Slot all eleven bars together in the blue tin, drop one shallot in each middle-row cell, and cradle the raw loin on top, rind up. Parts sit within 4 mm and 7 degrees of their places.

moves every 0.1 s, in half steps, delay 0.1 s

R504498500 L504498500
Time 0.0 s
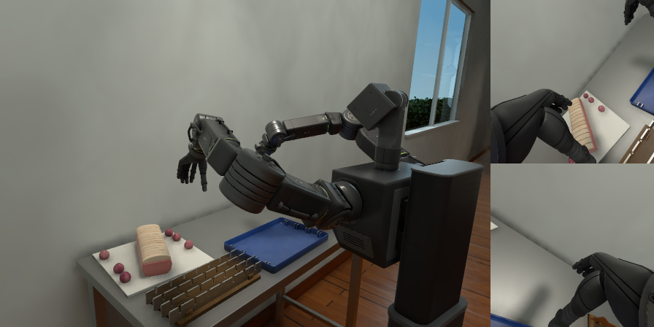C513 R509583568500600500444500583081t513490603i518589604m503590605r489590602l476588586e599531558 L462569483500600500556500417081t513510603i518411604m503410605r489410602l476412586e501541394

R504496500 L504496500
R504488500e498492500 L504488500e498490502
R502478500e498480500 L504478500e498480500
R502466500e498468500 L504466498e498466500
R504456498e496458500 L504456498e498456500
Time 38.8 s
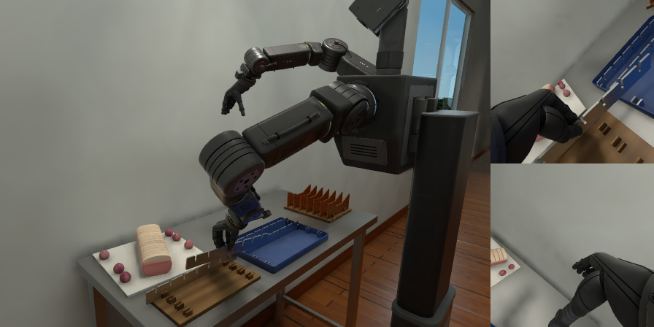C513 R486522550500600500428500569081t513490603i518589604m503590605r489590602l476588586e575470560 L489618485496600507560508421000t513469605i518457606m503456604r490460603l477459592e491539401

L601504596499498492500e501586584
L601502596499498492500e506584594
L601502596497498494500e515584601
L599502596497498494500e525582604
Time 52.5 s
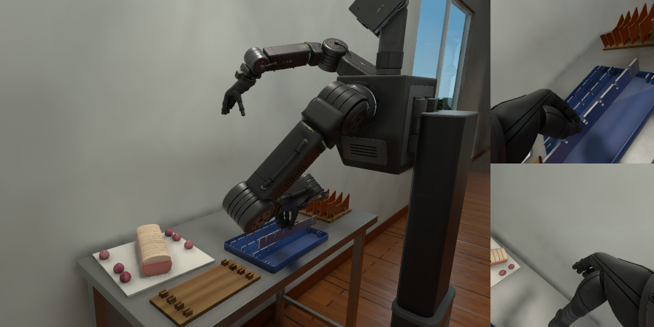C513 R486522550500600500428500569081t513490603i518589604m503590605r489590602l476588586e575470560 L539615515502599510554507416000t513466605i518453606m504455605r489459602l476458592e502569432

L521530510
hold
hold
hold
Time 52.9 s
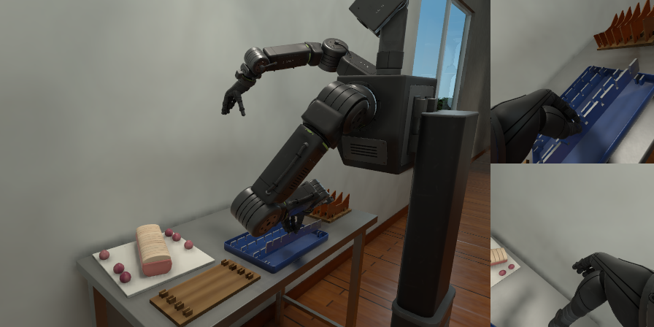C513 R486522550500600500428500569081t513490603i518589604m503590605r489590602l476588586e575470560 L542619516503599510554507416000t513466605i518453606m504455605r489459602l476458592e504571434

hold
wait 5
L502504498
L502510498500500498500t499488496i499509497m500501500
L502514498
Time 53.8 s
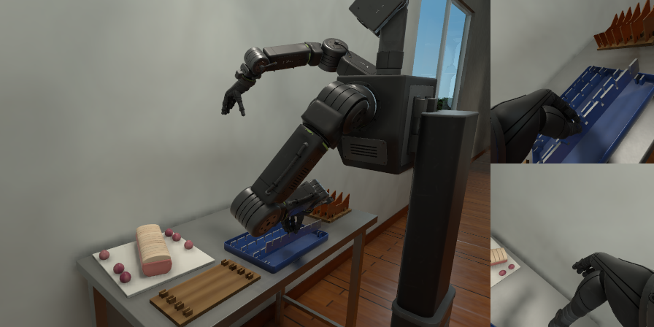C513 R486522550500600500428500569081t513490603i518589604m503590605r489590602l476588586e575470560 L541620516503599510554507416000t513466605i518453606m504455605r489459602l476458592e504571433

L500516500498500496500
L502522500
L502528500
L506522501
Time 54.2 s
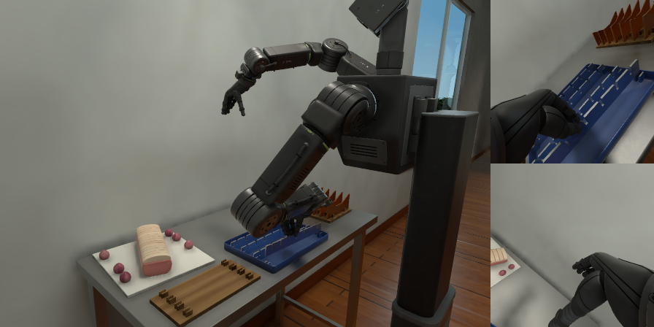C513 R486522550500600500428500569081t513490603i518589604m503590605r489590602l476588586e575470560 L541623516505600509554505416000t513467605i518453606m504455605r489459602l476458592e505571433

L506512503
L506506503502500500500
L502508500504500498500
L500512498506500495500
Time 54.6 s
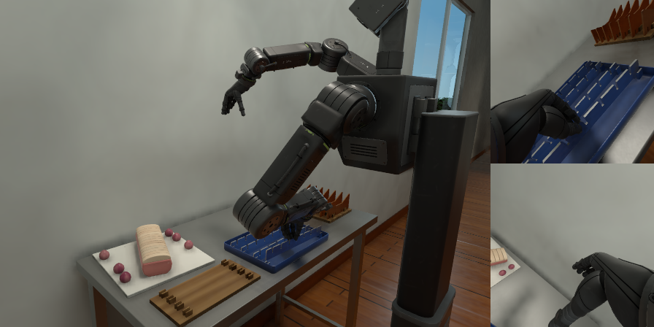C513 R486522550500600500428500569081t513490603i518589604m503590605r489590602l476588586e575470560 L542626517505599509554505416000t513467605i518453606m504455605r489459602l476458592e506572433

L498512496507500493500
L500508496
hold
hold
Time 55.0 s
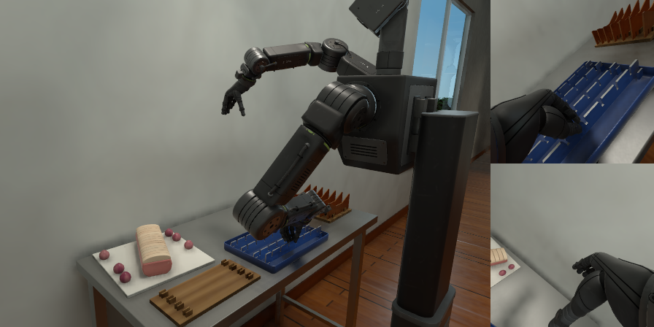C513 R486522550500600500428500569081t513490603i518589604m503590605r489590602l476588586e575470560 L541628516508599512554506416000t513467605i518453606m504455605r489459602l476458592e506572431

hold
hold
L502506500
L502514500
L502520500500500498500
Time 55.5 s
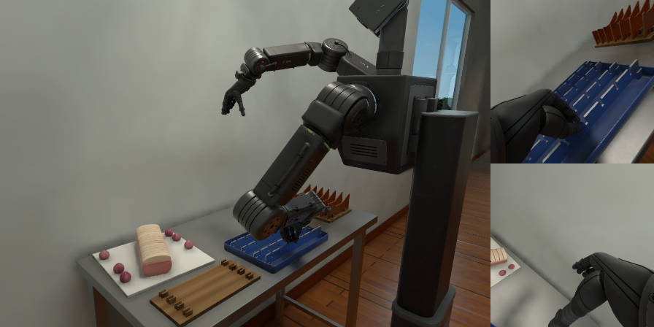C513 R486522550500600500428500569081t513490603i518589604m503590605r489590602l476588586e575470560 L541629516508599512554506416000t513467605i518453606m504455605r489459602l476458592e506572431

L502518500e497500506
Le495498506
L502506500t499491497i500507498
L502502500t500497499i500502499m500501500r500501500
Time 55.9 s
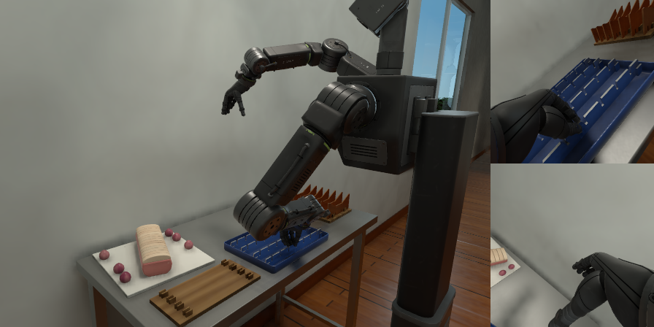C513 R486522550500600500428500569081t513490603i518589604m503590605r489590602l476588586e575470560 L541632516509599512554506416000t513467605i518453606m504455605r489459602l476458592e506572432

Lt500501500i500499500m500499500r500499500l500499500
Lt500501500i500498500m500498500r500498500l500498500
Lt500502500i500498500m500497500r500497500l500497500
Lt500502500i500497500m500497500r500497500l500497500
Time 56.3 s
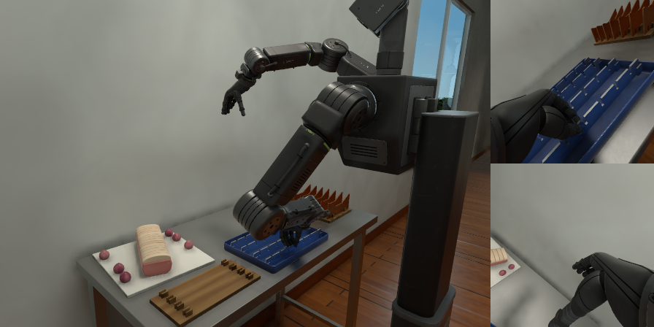C513 R486522550500600500428500569081t513490603i518589604m503590605r489590602l476588586e575470560 L541632516509599512554505416003t513468606i518451606m504454605r489458602l476457592e506572432

Lt500506499i500495499m500494500r500493500l500493500
Lt500507499i500494499m500493500r500492500l500490500
Li500496499m500495500r500492500
Lt500503500r500494500l500494500
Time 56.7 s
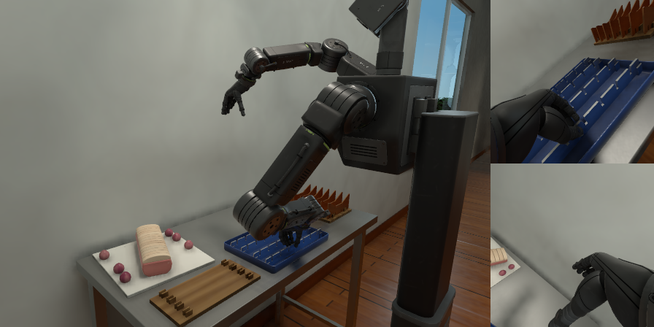C513 R486522550500600500428500569081t513490603i518589604m503590605r489590602l476588586e575470560 L541632516509599512554505416014t513474605i518447605m504448605r489451602l476449592e506572432

Li500501500r500496500l500497500
Li500501500
Lt500499500
hold
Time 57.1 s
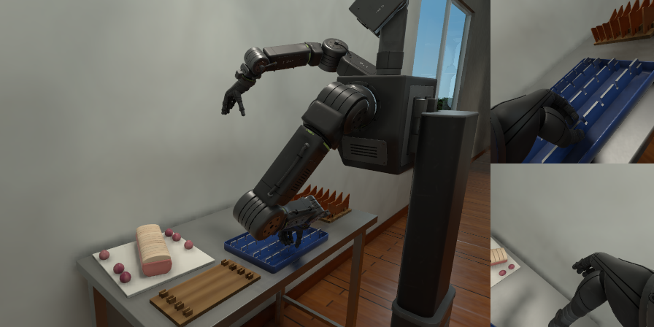C513 R486522550500600500428500569081t513490603i518589604m503590605r489590602l476588586e575470560 L541632516509599512554505416016t513475605i518446605m504446605r489446602l476445592e506572432

hold
L502476498500502500500
L498452496
L485420491502506502500
L470402482502508504500
L447398472503510506500e440438461
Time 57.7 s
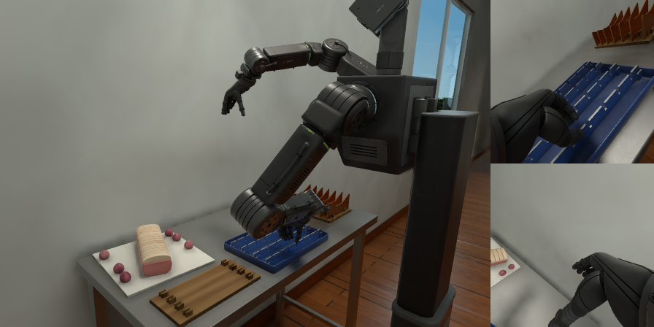C513 R486522550500600500428500569081t513490603i518589604m503590605r489590602l476588586e575470560 L540623515509599513553506415016t513475605i518446605m504446605r489446602l476445592e502568429

L428406462505512506500e433418446
L409424452505516506500
L399440447507518507500
L393456441507522507500
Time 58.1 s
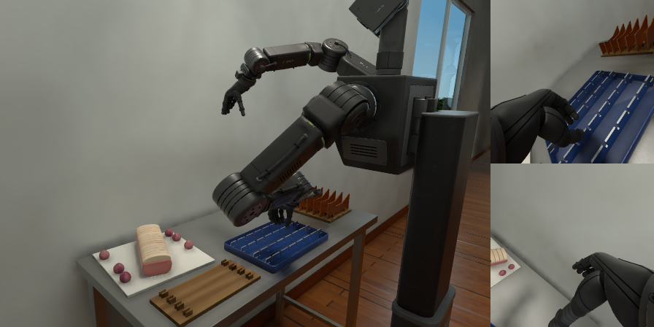C513 R486522550500600500428500569081t513490603i518589604m503590605r489590602l476588586e575470560 L527608509507599515545510411016t513475605i518446605m504446605r489446602l476445592e491553418

L390466439507524509500
L388472439507526509500
L388474439509528511500
L388476439509528511500
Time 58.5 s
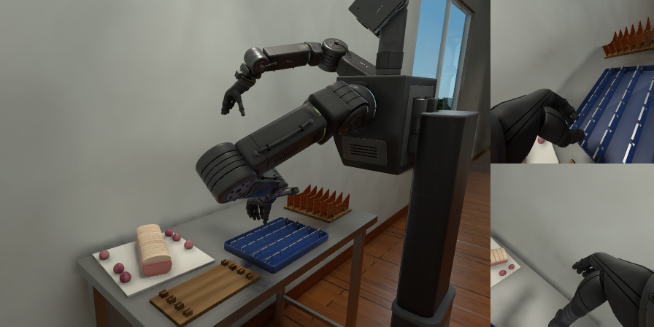C513 R486522550500600500428500569081t513490603i518589604m503590605r489590602l476588586e575470560 L508602499504598518531516406016t513475605i518446605m504446605r489446602l476445592e489533402

L392476439509526509500
L407478450507520507500
L426482460505514506500
L441486469505510506500
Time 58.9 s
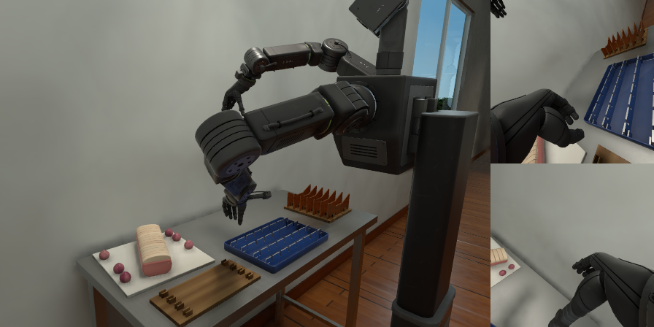C513 R486522550500600500428500569081t513490603i518589604m503590605r489590602l476588586e575470560 L490599489502598522516521404016t513475605i518446605m504446605r489446602l476445592e491521393

L449488472503510506500
L454488476502508504500
L460490479502506504500
L464492481
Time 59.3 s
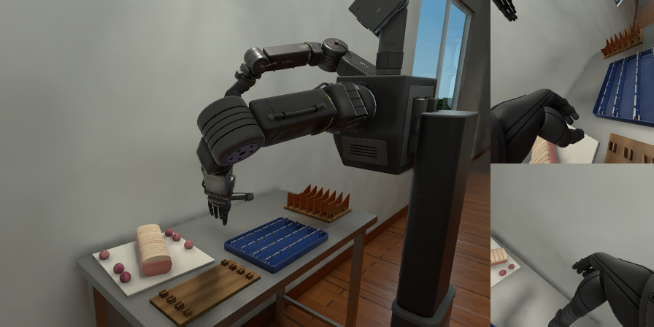C513 R486522550500600500428500569081t513490603i518589604m503590605r489590602l476588586e575470560 L480597484501597523511523403016t513475605i518446605m504446605r489446602l476445592e492517391

L466492481502504502500
L468492481502506502500
L470492482
L462490479502506502500
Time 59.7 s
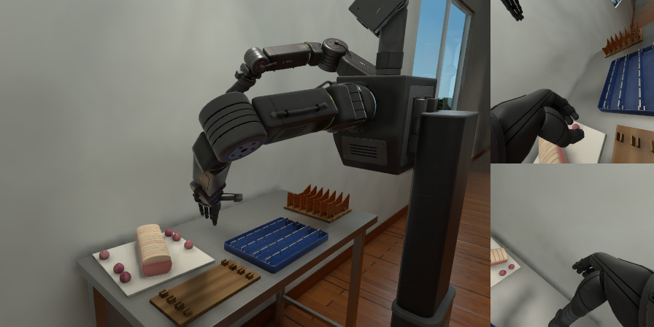C513 R486522550500600500428500569081t513490603i518589604m503590605r489590602l476588586e575470560 L474596481500597524508524403016t513475605i518446605m504446605r489446602l476445592e493516390

L443488469502506502500
L426486462502508504500
L431492464
L449496472
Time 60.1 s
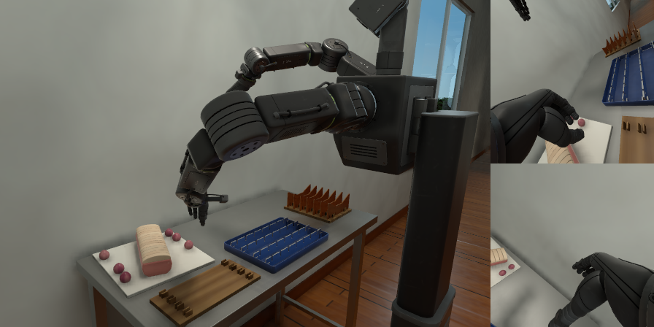C513 R486522550500600500428500569081t513490603i518589604m503590605r489590602l476588586e575470560 L463594476500597525504525403016t513475605i518446605m504446605r489446602l476445592e493515390

L475500484500502502500
hold
hold
hold
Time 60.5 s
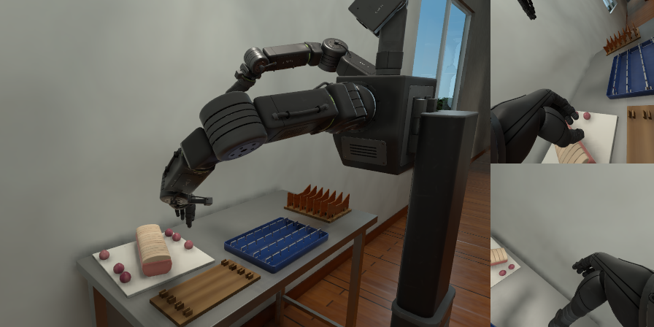C513 R486522550500600500428500569081t513490603i518589604m503590605r489590602l476588586e575470560 L458594473500597526503526403016t513475605i518446605m504446605r489446602l476445592e493516390

hold
hold
R504504496494500501500
R505514486484502501500
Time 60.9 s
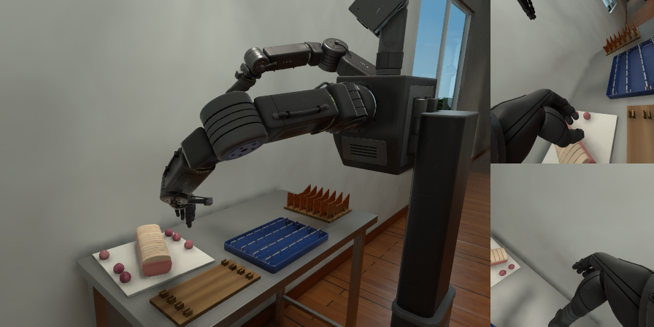C513 R486522550500600499428501569081t513490603i518589604m503590605r489590602l476588586e575470560 L458594473499597526503526403016t513475605i518446605m504446605r489446602l476445592e493516390

R504528472470504503500
R504540457452508502500
R505546441434512504500
R508548429418516503500
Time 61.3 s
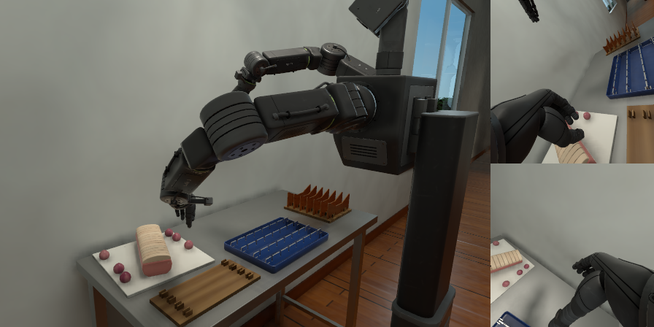C513 R486528542499597475430517570081t513490603i518589604m503590605r489590602l476588586e575476564 L458594473499597526503526403016t513475605i518446605m504446605r489446602l476445592e493516390

R509542421402522502500
R511530419387530498500
R512514425373540495500e519622561
R511494443360548488500e531636560
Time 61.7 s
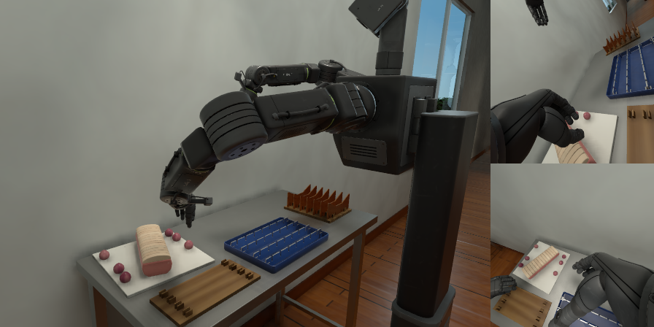C513 R487533527490565424441558557081t513490603i518589604m503590605r489590602l476588586e577491574 L458594473499597526503526403016t513475605i518446605m504446605r489446602l476445592e493516390

R510476475350556483500e547652558
R507462515341564476500e562656549
R510462565335570468500e576664538
R514472615330574461500e595664526
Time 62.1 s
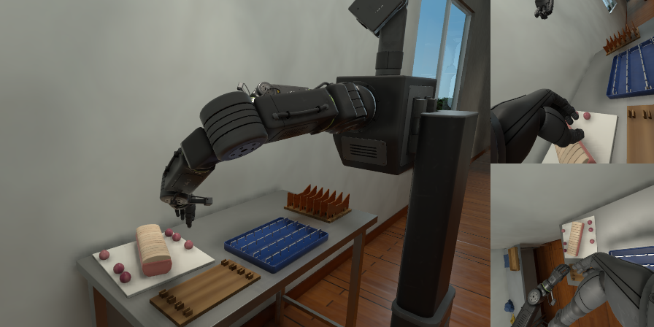C513 R487525526461486409463593502081t513490603i518589604m503590605r489590602l476588586e587516583 L458594473499597526503526403016t513475605i518446605m504446605r489446602l476445592e493516390

R526496666325576455500e613662512
R544528709325576451500e630650499 L502498500
R569568737323576449500e643636484
R600606750325576451500e654616473
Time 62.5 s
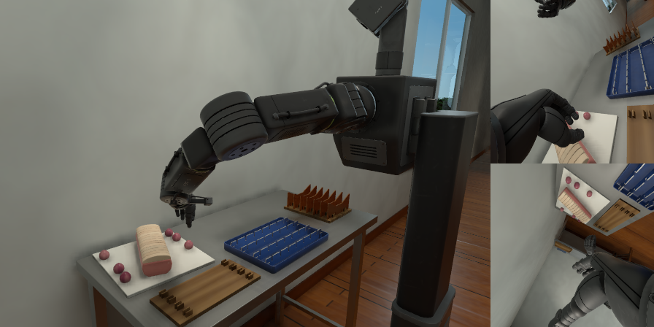C513 R491526560421442480471564429081t513490603i518589604m503590605r489590602l476588586e608541584 L458594473499597526503526403016t513475605i518446605m504446605r489446602l476445592e493516390

R632640748329576453500e661594462
R663662733336574456500
R688674704342574462500
R708674671351572467500
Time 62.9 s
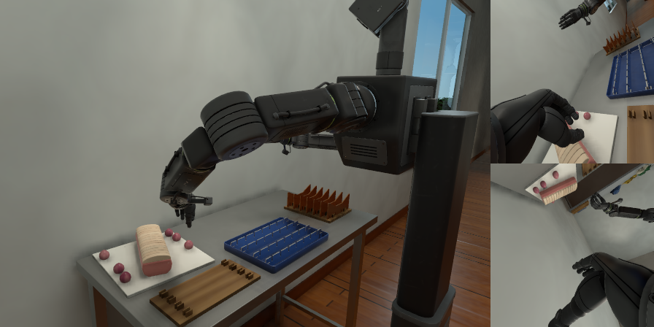C513 R515553603419488557443493418081t513490603i518589604m503590605r489590602l476588586e636554578 L458594473499597526503526403016t513475605i518446605m504446605r489446602l476445592e493516390

R719666636359572470500
R717648600369570475500
R709626568381568476500
R692604540392564479500
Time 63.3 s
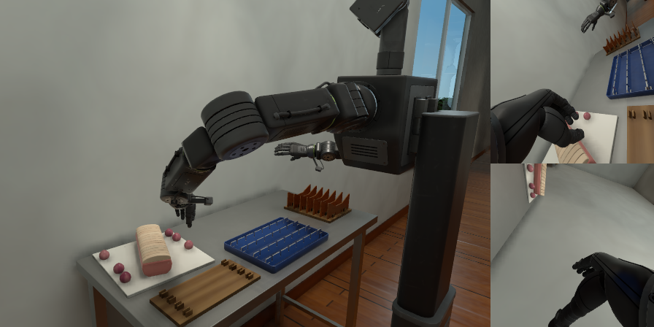C513 R552582623450553568415458470081t513490603i518589604m503590605r489590602l476588586e660551570 L458594473499597526502526403016t513475605i518446605m504446605r489446602l476445592e493516390

R672584519402560480500
R649564501412554484500e567438484
R624548489422550485500
R601536479433544486500
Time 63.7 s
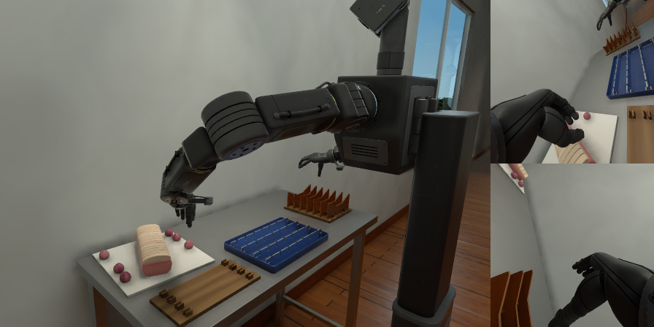C513 R579595624475588541409464521081t513490603i518589604m503590605r489590602l476588586e673540567 L458594473499597526502526403016t513475605i518446605m504446605r489446602l476445592e492516390

R582526475443538487500
R564518474451532488500
R548514476459526490500e510462505
R534508479469520491500
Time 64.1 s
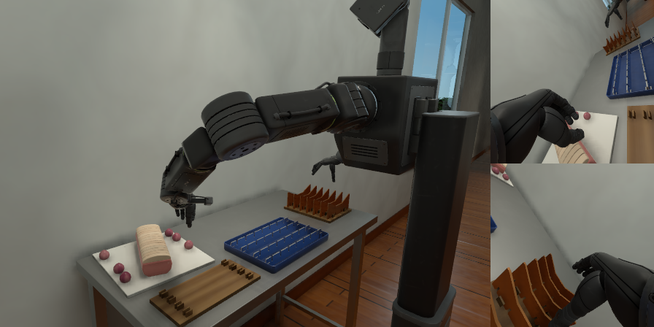C513 R592600619487598515414481548081t513490603i518589604m503590605r489590602l476588586e677531568 L458594473499597526503526403016t513475605i518446605m504446605r489446602l476445592e492516390

R525506482477514494500
R515502487486508495500
hold
hold
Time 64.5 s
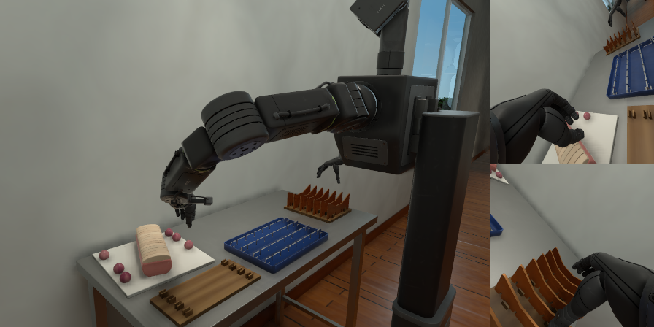C513 R595601617491599506417490555081t513490603i518589604m503590605r489590602l476588586e677528568 L458594473499597526503526403016t513475605i518446605m504446605r489446602l476445592e492516390

hold
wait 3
R504498498
hold
R504498498
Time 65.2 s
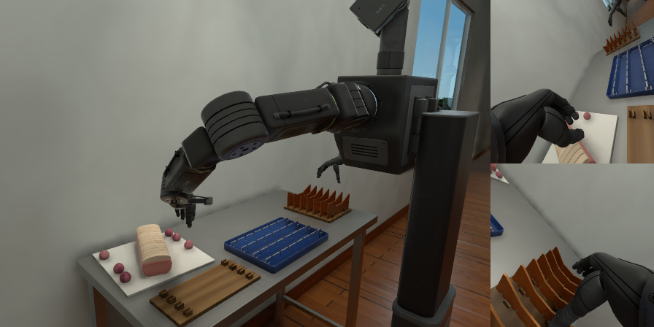C513 R595601616492600505417490555081t513490603i518589604m503590605r489590602l476588586e677528568 L458594473499597526503526403016t513475605i518446605m504446605r489446602l476445592e492516390

hold
hold
R504502498
R509514491t500506501i500494501m500494500r500494500l500496502
R519530482t500511501i500489501m500488500r500488500l500491504
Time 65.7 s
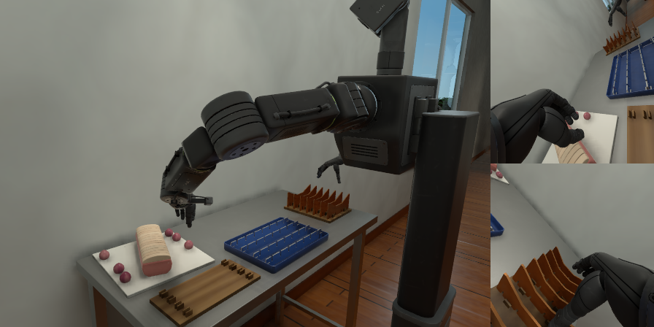C513 R595601616492599505417490555081t513490603i518589604m503590605r489590602l476588586e677528568 L458594473499597526503526403016t513475605i518446605m504446605r489446602l476445592e492516390

R530552471t500511501i500488501m500488500r500488500
R539568464t500512500i500489500m500488500r500488500
R543576460t500512500i500489500m500488500r500488500l501494503
R543576460t500512500i500489500m500488500r500488500l501489502
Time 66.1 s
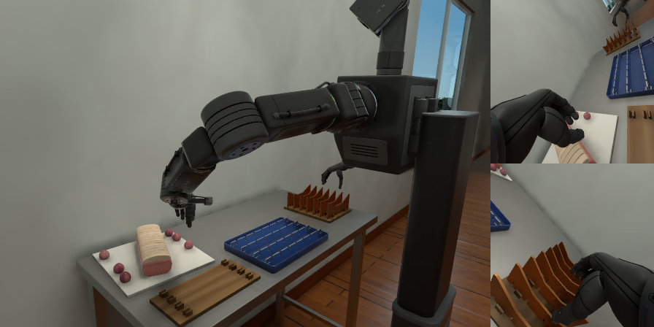C513 R600610612492599505417490555059t513503605i518574606m503575605r490575602l476579590e680534563 L458594473499597526503526403016t513475605i518446605m504446605r489446602l476445592e492516390

R535564465t500513500i500489500m500488500r500488500l500484502
R528550472t500511500i500488500m500488500r500488500l500487500
R515528485t500510500i500488500m500488500r500488500l500490500
Rt500509500i500494500m500495500r500495500l500496500
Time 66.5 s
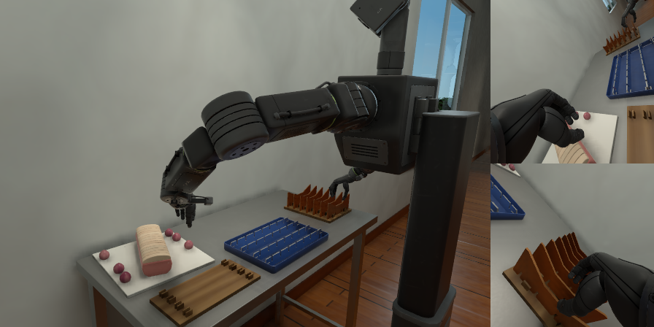C513 R606621606491599505417490555031t513517605i518560606m503560605r490560602l477563592e681539558 L458594473499597526503526403016t513475605i518446605m504446605r489446602l476445592e492516390

Rt500503500i500495500m500495500r500496500l500495500
Rt500504500l500496500
R502498498t501507498i500494499m500496499l500496500
Rt500501500i500499500m500499500l500498500
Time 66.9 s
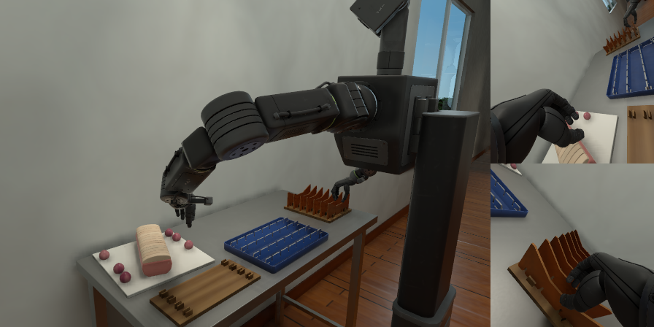C513 R606622606492599505417490555018t513523605i518554606m503554605r490555602l477557592e681539558 L458594473499597526503526403016t513475605i518446605m504446605r489446602l476445592e492516390

Rt500501500
Rt499498501i500502500
hold
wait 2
R500512500
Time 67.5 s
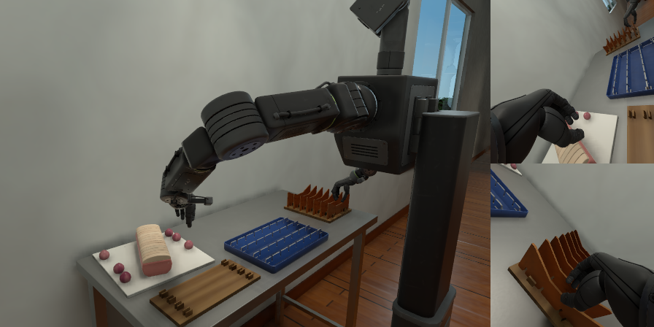C513 R606621606492599505417490555016t512525605i518554605m503553605r490555602l477556592e681539558 L458594473499597526503526403016t513475605i518446605m504446605r489446602l476445592e492516390

R500526500502500502500
R500538498
R502542498
R502530498
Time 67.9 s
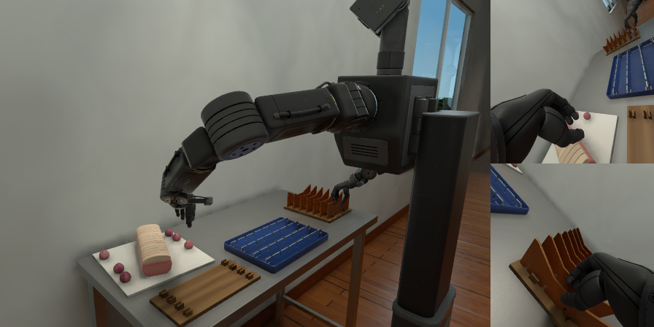C513 R606627606491599506417489555016t512525605i518554605m503553605r490555602l477556592e680543557 L458594473499597526503526403016t513475605i518446605m504446605r489446602l476445592e492516390

hold
hold
Rt500504500i500498500m500497500r500497500l500497500
Rt500506500i500495500m500495500r500495500l500495500
R500500500t500506500m500495500r500494500l500495500
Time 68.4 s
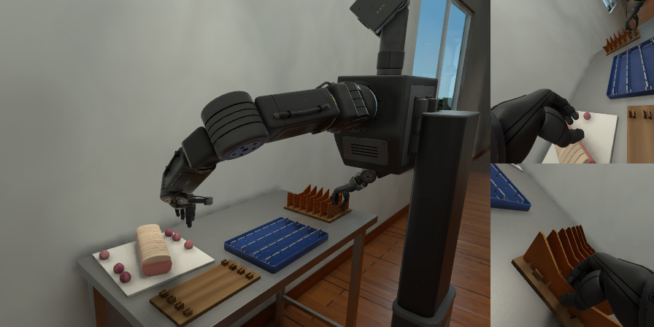C513 R606629606491599506417489555014t512526605i518553605m503552606r490553602l477555592e679544557 L458594473499597526503526403016t513475605i518446605m504446605r489446602l476445592e492516390

Rt500506500i500495500m500494500r500494500l500494500
Rt500506500i500495500m500494500r500494500l500494500
Rt500506500i500495500m500494500r500494500l500494500
Rt500502499i500498500m500499499r500494500l501494500
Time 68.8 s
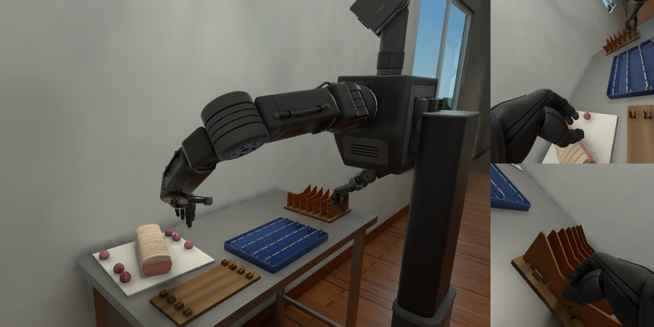C513 R606629606491599506417489555002t512532605i518548606m503545606r489546603l476548592e679544557 L458594473499597526503526403016t513475605i518446605m504446605r489446602l476445592e492516390

Rt501507497i500497498m500499498
R502500498t501512495i499495497m500498498
Rt501513495r500498499
R502496498
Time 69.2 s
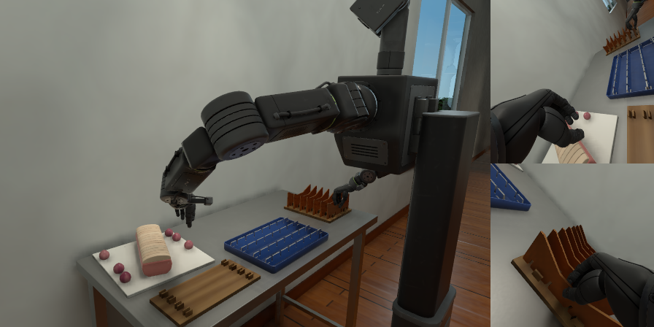C513 R606629606491599506417489555000t513533605i517547605m503545605r489542603l477543592e679545557 L458594473499597526503526403016t513475605i518446605m504446605r489446602l476445592e492516390

R502478498t501511496r501497498
R502456498
R502428500
R502408500
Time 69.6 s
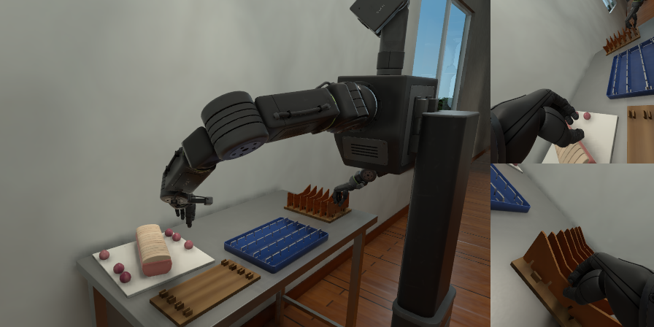C513 R606625606491599506417489555000t513534604i517547605m503545605r490542602l477543592e681541557 L458594473499597526503526403016t513475605i518446605m504446605r489446602l476445592e492516390

R500408498t500510496i500494498r500499500
R500422498
R500452498
hold
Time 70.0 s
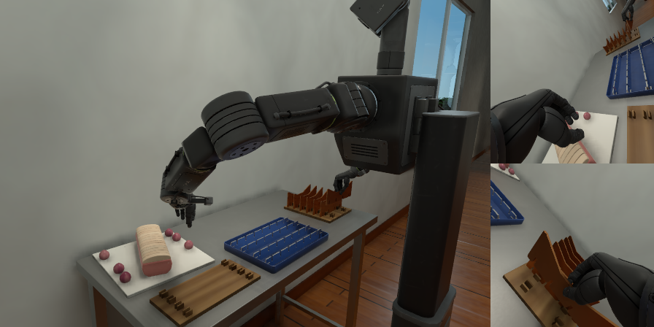C513 R606610606491599506417489555000t513534604i517548605m503545605r490542602l477543592e685532558 L458594473499597526503526403016t513475605i518446605m504446605r489446602l476445592e492516390

hold
hold
hold
R489488487500496500500
R473480470500490500500
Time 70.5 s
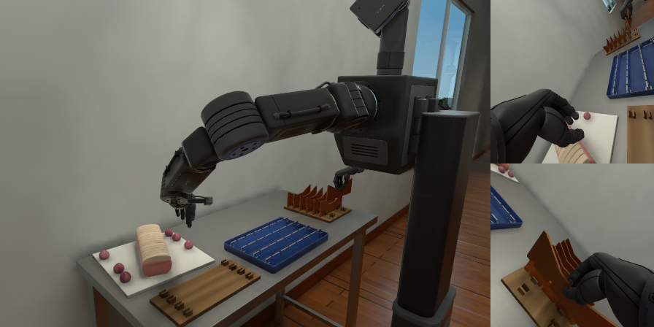C513 R606609606491599506417489555000t513534604i517548605m503545605r490542603l477543592e685531558 L458594473499597526503526403016t513475605i518446605m504446605r489446602l476445592e492516390

R449476446500482500500
R429482428500474500500
R414488415500466500500
R408492408500458500500
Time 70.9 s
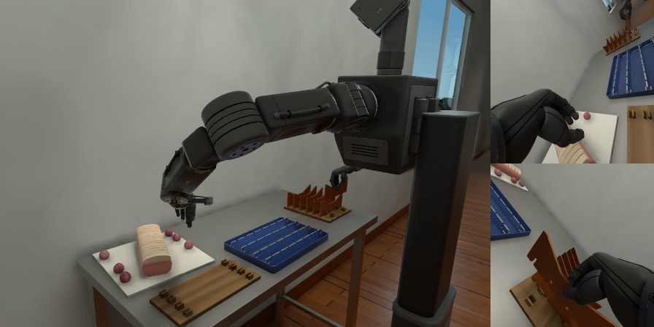C513 R597606597491599505412489545000t513534604i517548605m503545605r490542603l477543592e683533559 L458594473499597526503526403016t513475605i518446605m504446605r489446602l476445592e492516390

R407494406500454500500
R407498404498452500500t499510497r500498499
R407498406498452500500
R405498404498452500500
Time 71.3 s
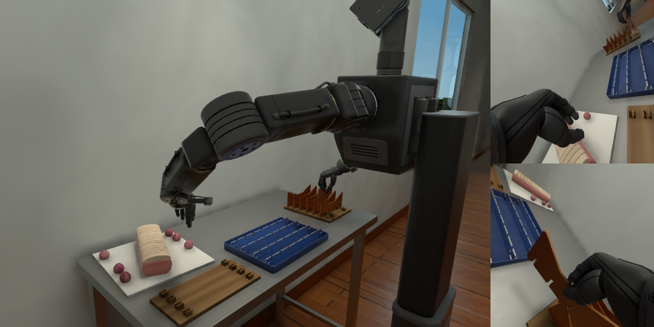C513 R580606581490599503403490521000t513534604i517547605m503545605r489541602l477543592e675539565 L458594473499597526503526403016t513475605i518446605m504446605r489446602l476445592e492516390

R405498402498452502500
R405498402498452502500
R405496402498452502500
R403496402500452500500
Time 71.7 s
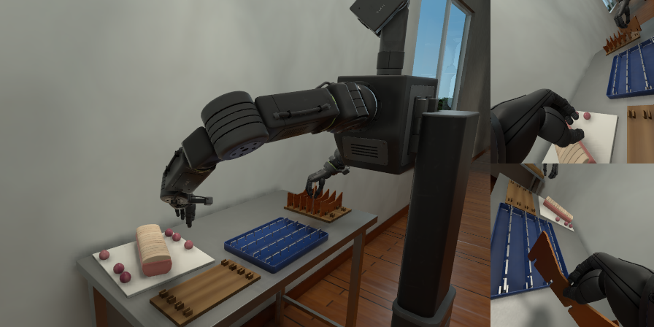C513 R564606565490599500401490494000t513534605i517548605m503545605r489541602l477543592e663553566 L458594473499597526503526403016t513475605i518446605m504446605r489446602l476445592e492516390

R403496402500452500500
R403498404500452500500
R405498404498454500500
R406498406498454500500e376552487
